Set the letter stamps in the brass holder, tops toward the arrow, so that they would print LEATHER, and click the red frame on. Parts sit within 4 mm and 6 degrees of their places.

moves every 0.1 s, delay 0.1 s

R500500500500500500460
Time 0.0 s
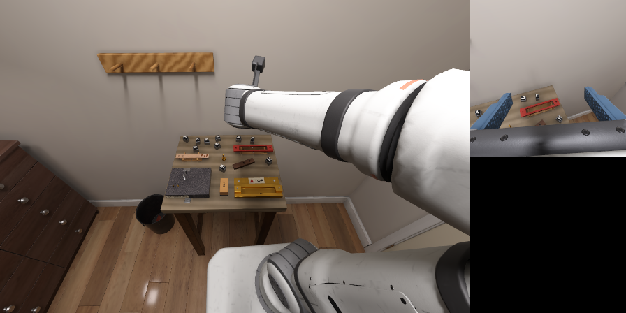C549 R517577369526550583596492474110e543518245

R500503502499501502460
R499509506497503505460
R498515511495506509460
R498520515494509513460
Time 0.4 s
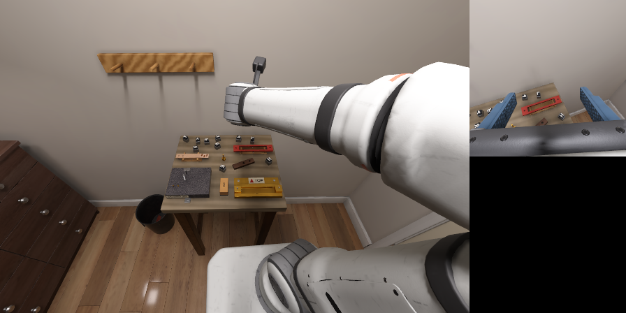C549 R516581372526555579595498470088e540517249

R498525519493512517460
R499530523491515520460
R499534528491518522465
R500536531491520524500
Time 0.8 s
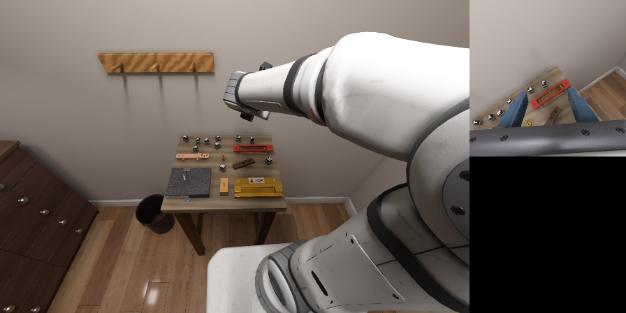C549 R515595383523573564581521446047e532515264

R502538533491522524500
R504538535491523523500
R505539536491524523500
R507539536491525522500
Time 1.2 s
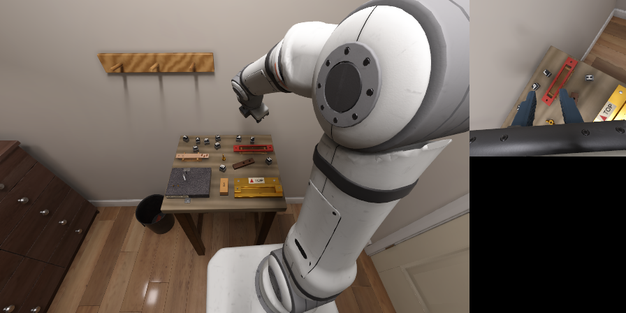C549 R517609396516586548552534422035e527518288

R510541536491525522500
R510543537490525522500
R510545536488524521500
R509546534487522522500
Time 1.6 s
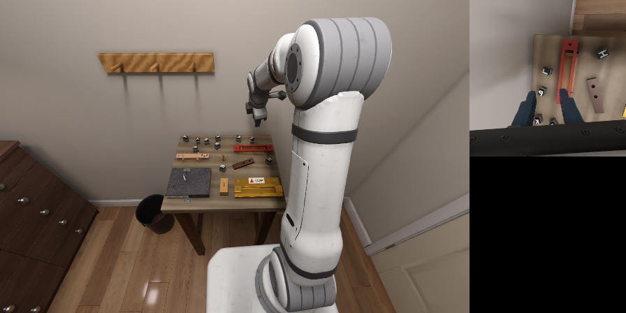C549 R521630414498596527503527404035e528528314

R506544530487517522500
R503540525487512521500
R499535518488508518500
R497531512490503515500
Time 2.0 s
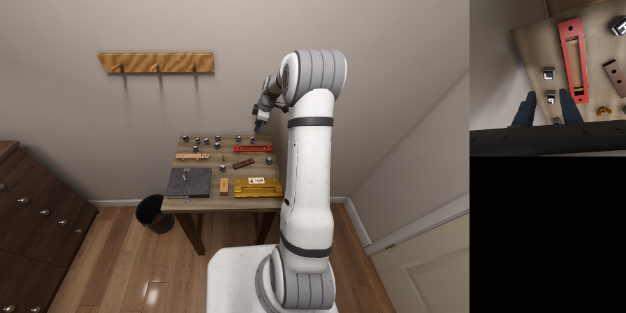C549 R522645423476596512483508402035e534544336

R497525506494500510500
R498519502497500505500
R498510500499500502500
R499504499
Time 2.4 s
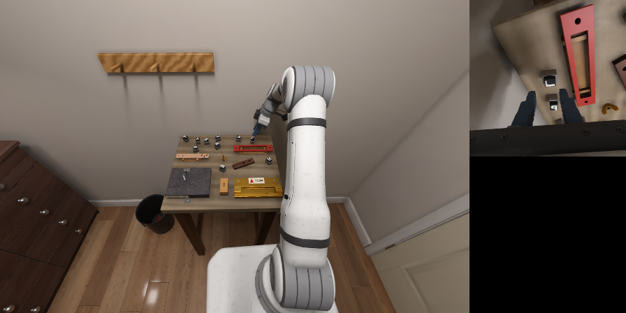C549 R521653425467594506482500402035e537552343

hold
hold
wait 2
R499503499
R498508498
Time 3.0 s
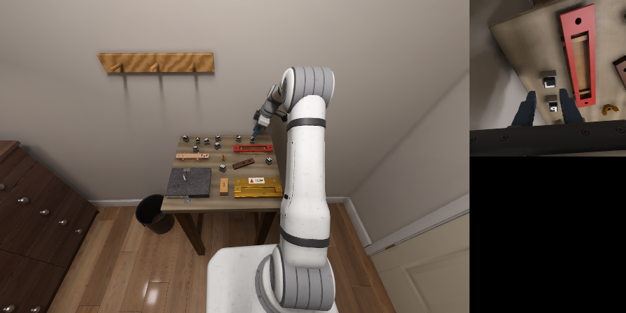C549 R521654425467594506482500402035e536552343

R497510498
R497510499
R498509499
R500509499
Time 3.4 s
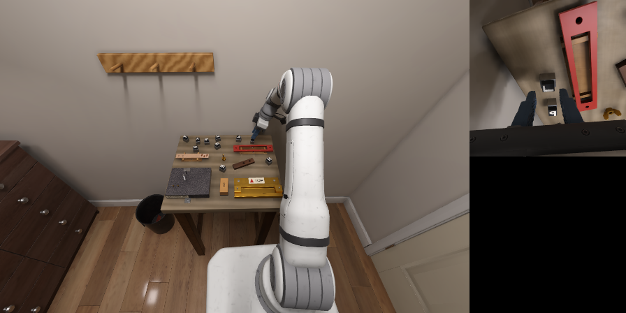C549 R519658425467594506482500402035e536553344

R500508500
R500508500
R500506500
R500505499
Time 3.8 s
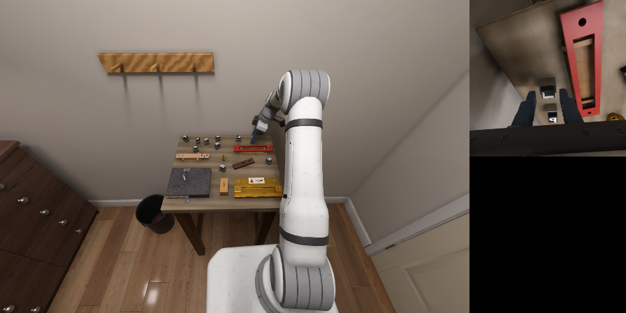C549 R519662425467594506482500402035e536555345

hold
hold
hold
R501499500500500500465
hold
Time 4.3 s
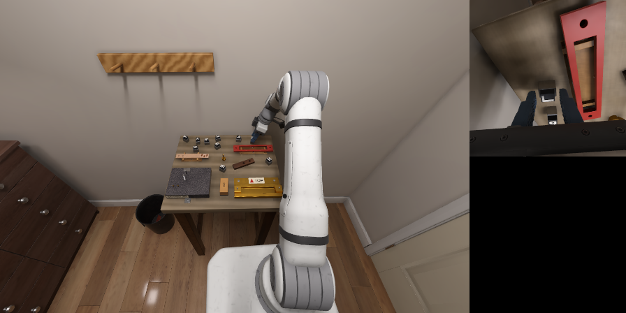C549 R519662425467594506482500402035e536555346

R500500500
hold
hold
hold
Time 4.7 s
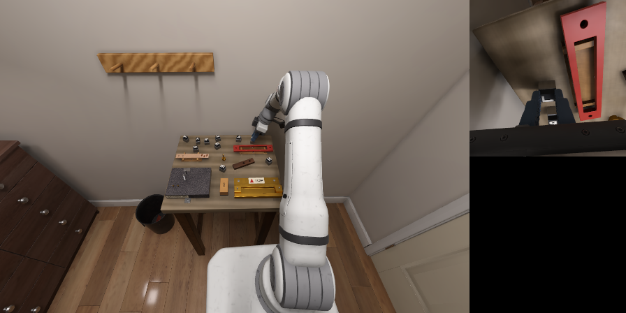C549 R520662425467594506482500402020e536555346

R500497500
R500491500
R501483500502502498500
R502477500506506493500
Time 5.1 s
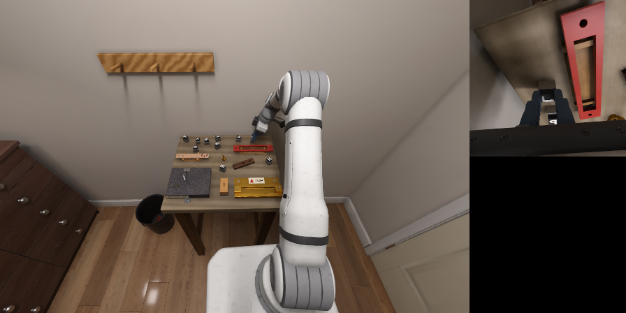C549 R520660425467594506482500402020e536553344

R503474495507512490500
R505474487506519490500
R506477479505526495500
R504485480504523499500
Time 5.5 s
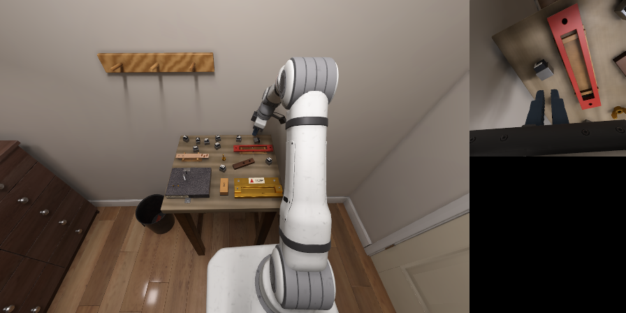C549 R521650421482596521461512409001e532540331

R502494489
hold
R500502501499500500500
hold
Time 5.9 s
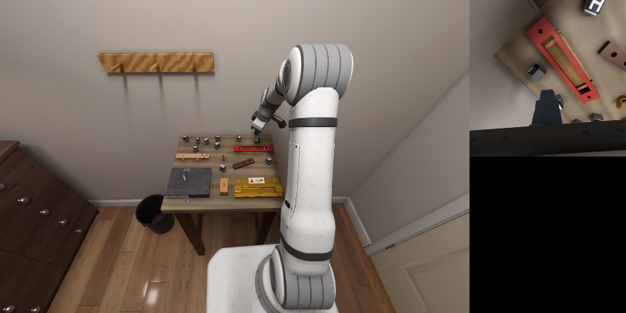C549 R522647417485596526448514416000e532537328

hold
R502501502500494503540
R504503505500487507500
R507507509500480512500
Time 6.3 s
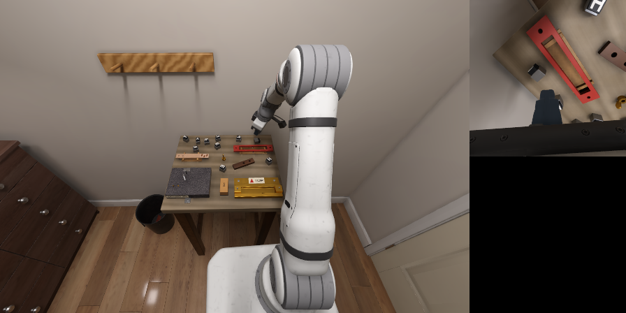C549 R523648418481595524452513413000e534538330

R508510510499475515500
R509514511499471516500
R509516510500470517500
R509517508500473516500
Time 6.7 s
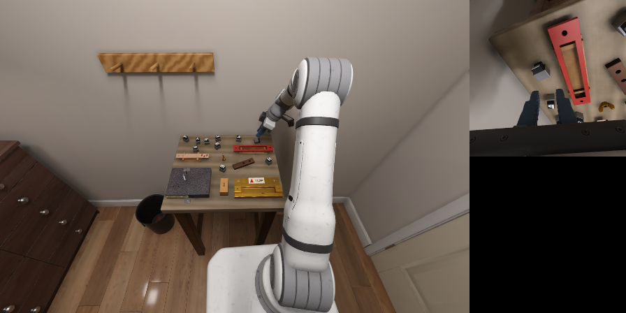C549 R526652422454588510487505401033e544552342

R508515506500478513500
R505511504500484509500
R503507502500490505500
R502504501500496502500
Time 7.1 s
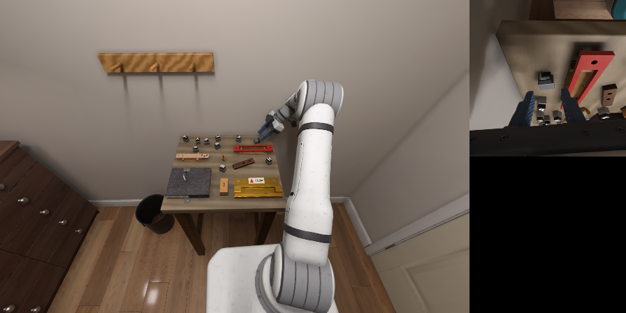C549 R529658425439579494515504401040e550566351

hold
hold
R500499500500500500500
hold
R499500500
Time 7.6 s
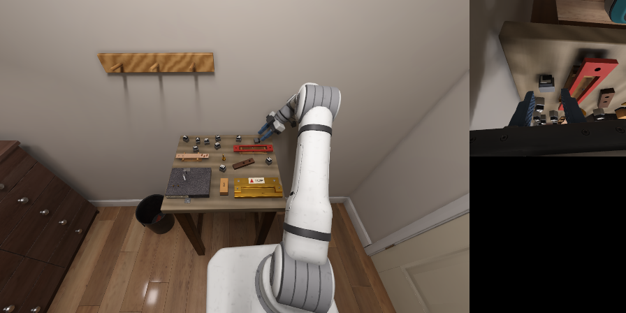C549 R529659425439579493518504402040e550566351

R496504500
R494508500
R493510500
R493510500
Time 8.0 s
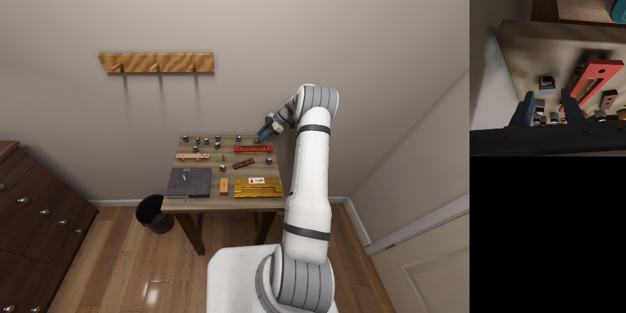C549 R527662425439579493517504402040e549568352

R494510499
R495509499
R496507499
R497504499
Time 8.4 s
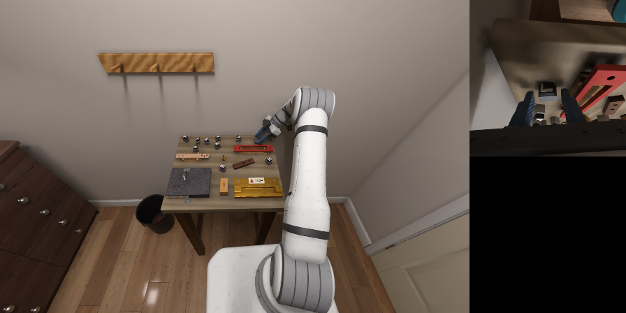C549 R525665425439579493517504402040e548569353

R498502500
hold
hold
hold
R501499500500500500460
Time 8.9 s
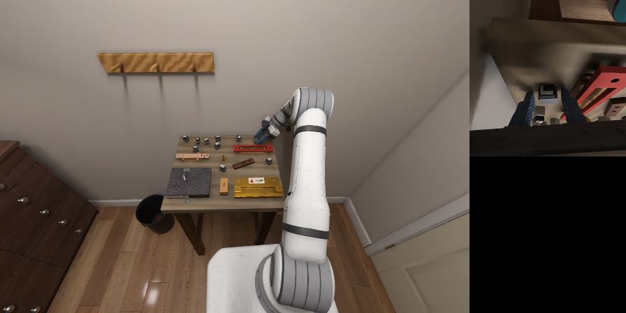C549 R524666425439579493517504402040e548570353

hold
hold
hold
hold
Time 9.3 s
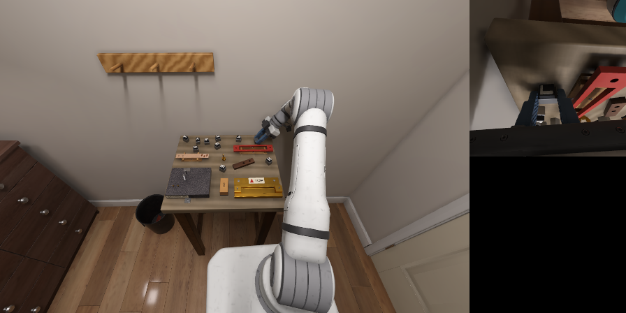C549 R524666425439579493517504402027e548570353

hold
R499498499
R499494499
R500489500501501498500
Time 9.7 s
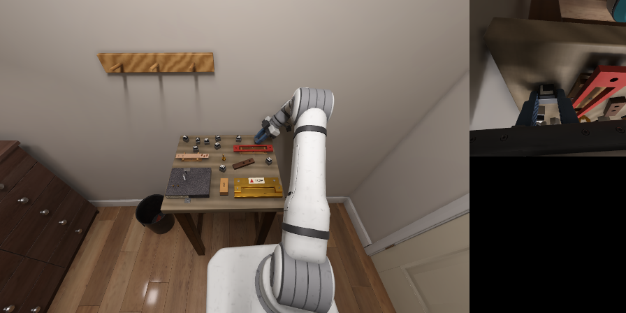C549 R524665425439579493517504402027e548569353

R502486501503503494500
R503484501504507490500
R503482499502513488500
R503482495500519488500
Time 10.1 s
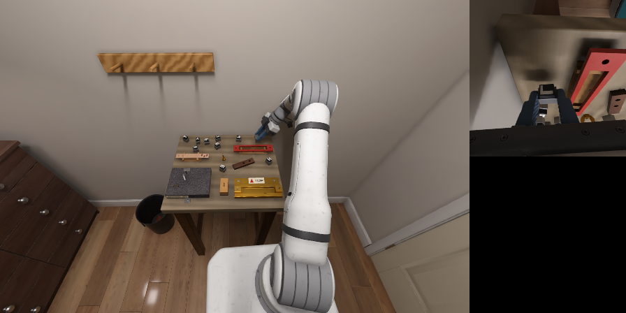C549 R525659425449586502507507400027e545559347

R502482489498525489500
R502484483495531492500
R502487478494537495500
R501491475494539498500
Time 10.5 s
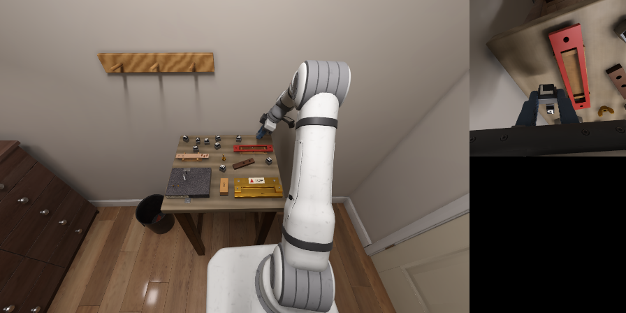C549 R526653418464592516463502407027e540544335

R501493473495540500500
R501496472495540501500
R501498472494540504500
R500498472493540507500
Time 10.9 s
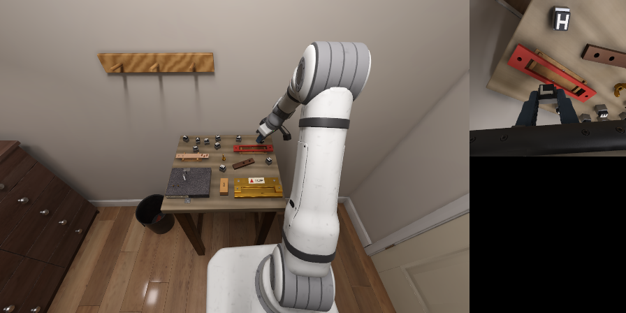C549 R527651406476593527417495444027e537534324

R501499471492539508500
R500500470490538511500
R498501469487538515500
R497502470484537519500
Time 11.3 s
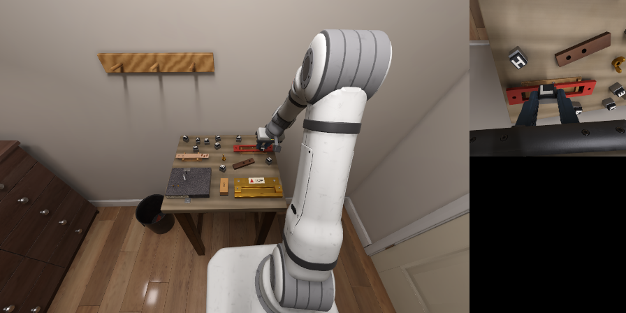C549 R527651394476593527403475500027e536529316

R496503472481535523500
R496505474479534524500
R497507477478534522500
R496509480478534521500
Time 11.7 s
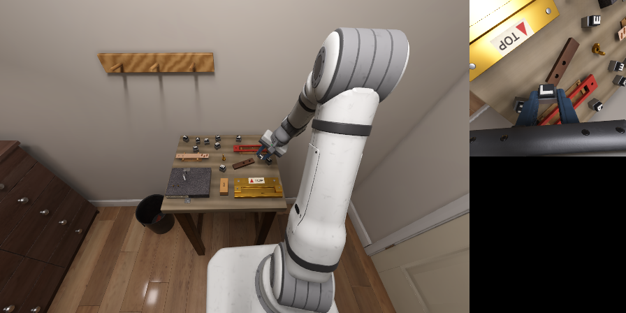C549 R525653382457589517430456556027e541529316

R496510484477534520500
R497512487476533519500
R497512490475531519500
R498511493476529518500
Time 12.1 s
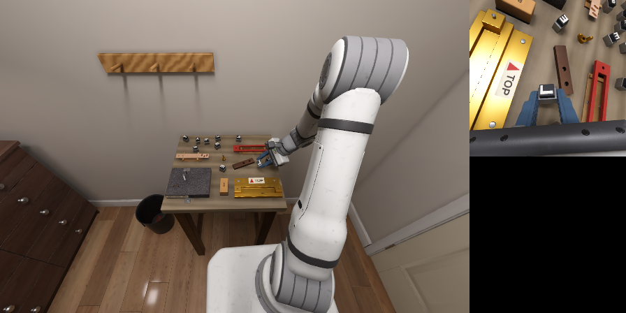C549 R523658376439579512480470593027e547534322

R498509497478526517500
R497508498482520516500
R498507499486515515500
R499505499491510512500
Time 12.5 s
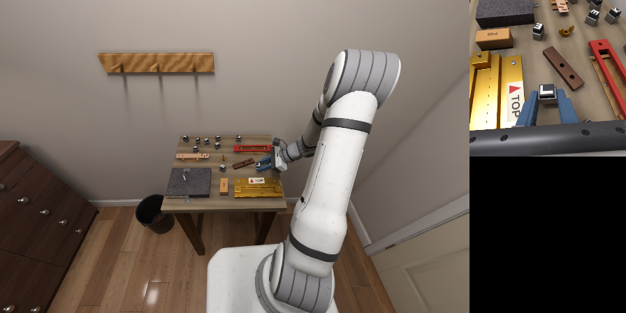C549 R522662376425564513517499599027e553541329

R499504500495506507500
R499505500498502503500
R500507499
R500507499500500500500
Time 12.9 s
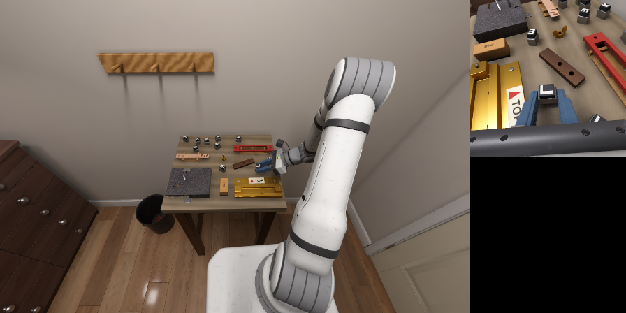C549 R522664375422561514520503598027e556544332

R500506500
R500504500
hold
hold
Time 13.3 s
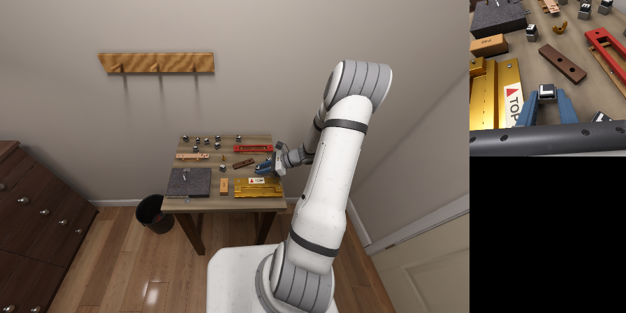C549 R522666376422561514520503598027e556546333

hold
R500500500500500500510
hold
hold
hold
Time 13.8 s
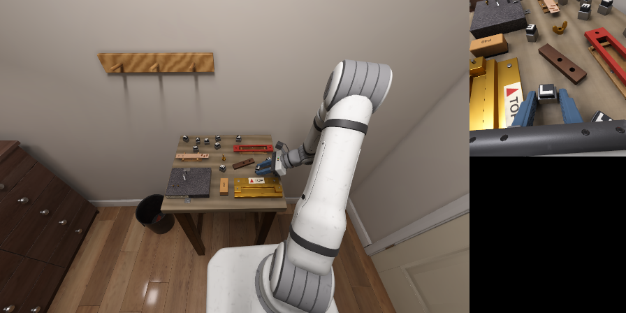C549 R522666376422561514520503598037e556546333

R499499500499500497500
R499496500498501491500
R498493501497501484500
R497492500496500477500
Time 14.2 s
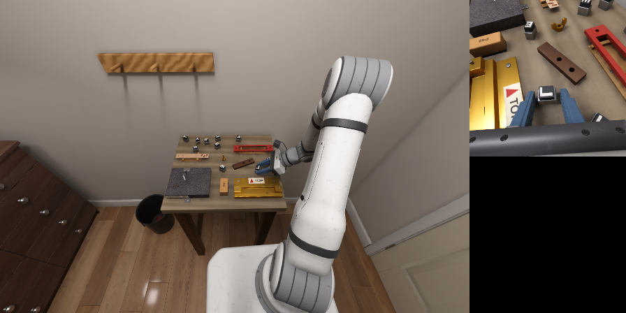C549 R522665376431571513521503598037e551541330

R497494500495500473500
R498495501495500472500
R499496502497501477500
R500497502498501484500
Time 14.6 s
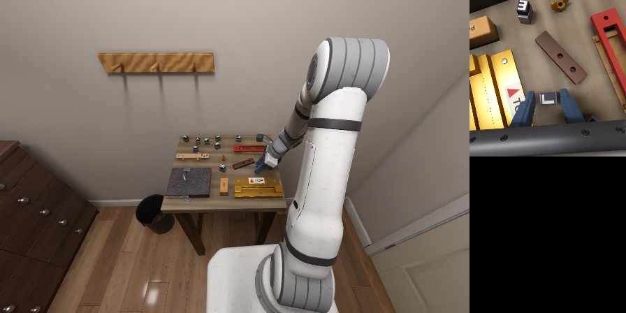C549 R521663376462592508522501597037e538532321

R500498500499500491500
R500499500
hold
hold
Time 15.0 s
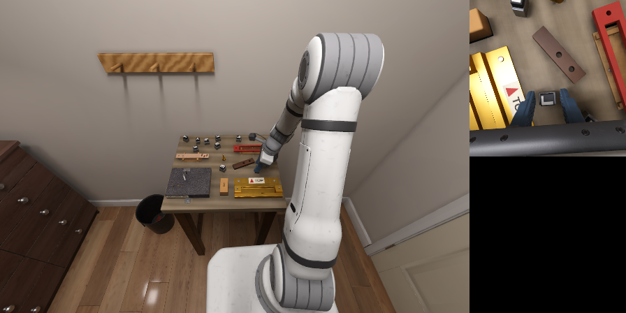C549 R521662376470595507522500597037e536531320

R501501499
R501502498
R501502498499500500500
hold
hold
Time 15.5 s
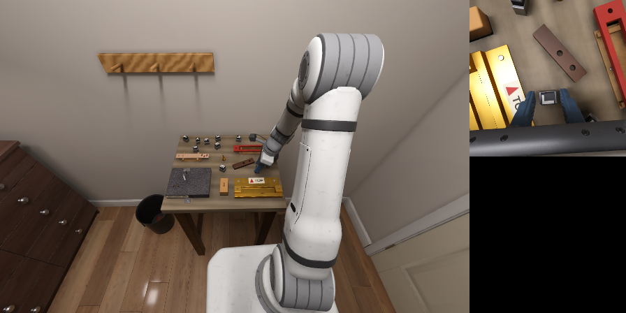C549 R521663376470595507522500597037e536531320

hold
R500499500500500500463
hold
hold
R500500500
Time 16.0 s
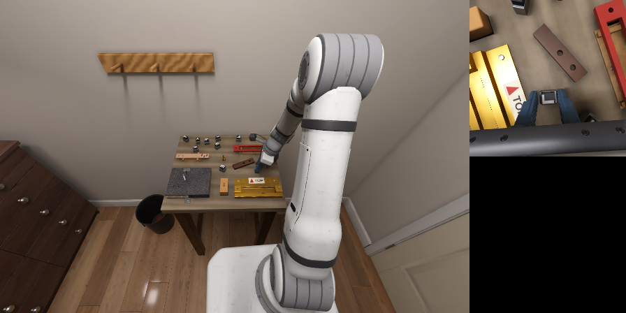C549 R521663376470595506522500598021e536531320

hold
hold
R500494500
R500484500
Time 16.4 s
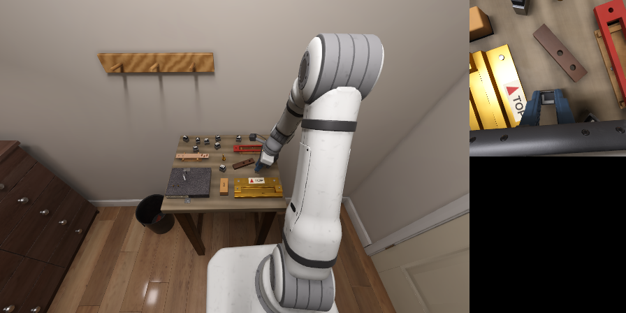C549 R521662375470595506522501598020e536531319

R502472496501499500500
R505463490503496499500
R511465477503494499500
R517475463503493499500
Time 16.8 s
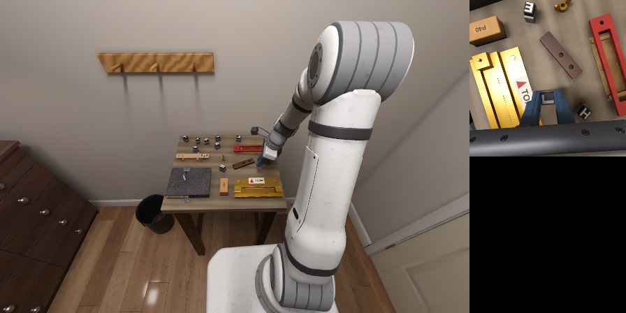C549 R525648369470595508516496599020e536524306

R520487456502493500500
R519497457499492500500
R516505463497491500500
R512510471496491500500
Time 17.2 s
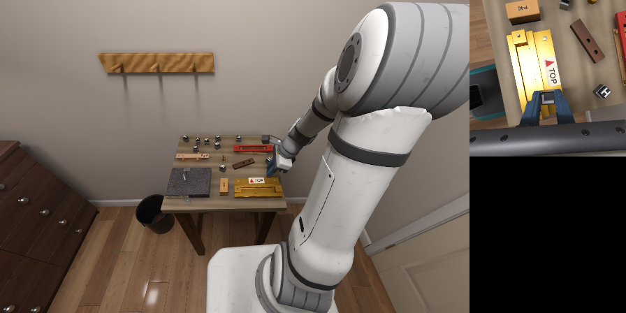C549 R532647352469595504504497600020e538519294

R508512480496493500500
R504513490498496500500
R502510497499498500500
hold
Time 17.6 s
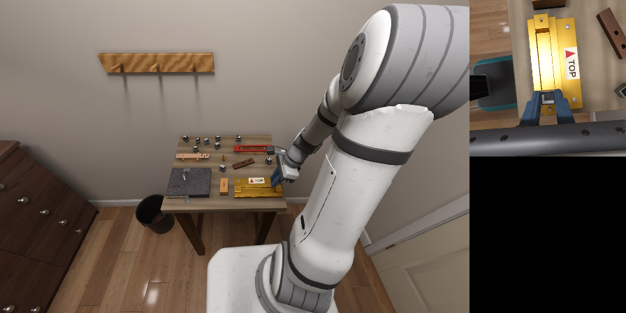C549 R534652348469595500499500600020e540520297

hold
hold
R500507500
R500514500
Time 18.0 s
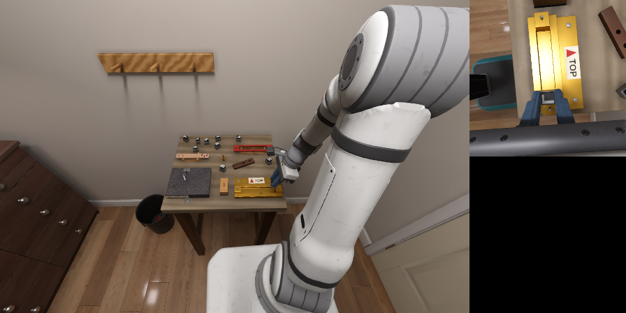C549 R534653348469595500499500600020e540521298

R501516500
R501513500
R501510499
R501508500
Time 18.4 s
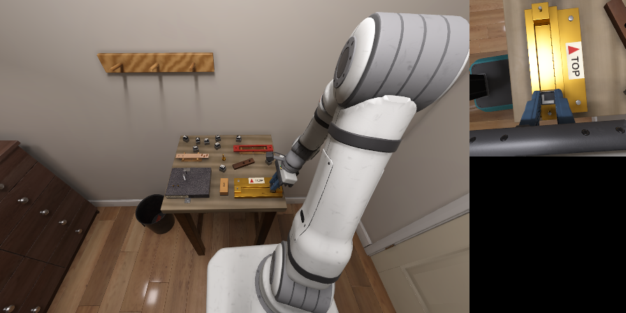C549 R534659348469595499498500600020e541523304

R502505500
R502504500
R502503500
R501503500
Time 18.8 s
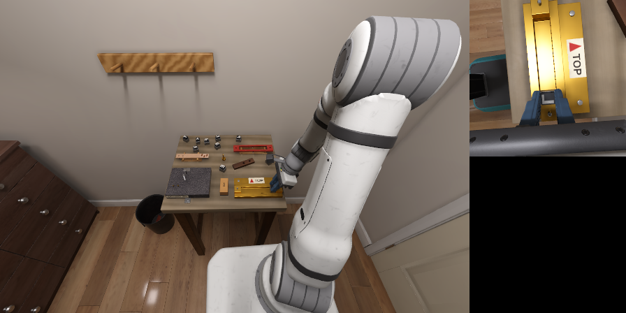C549 R535661348469595499498500600020e542524306

hold
hold
R501501500500500500515
hold
hold
